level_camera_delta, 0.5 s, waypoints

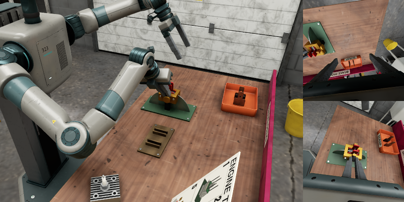R 64 586 922, 37 81 45, 90 -20 -38, 11. L 152 488 1149, 50 86 -14, 38 -6 92, 128. Base. Camera 695, 0 56 83, 100 0 0

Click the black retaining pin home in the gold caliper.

R497494496500500500521 L500500500 B500500500
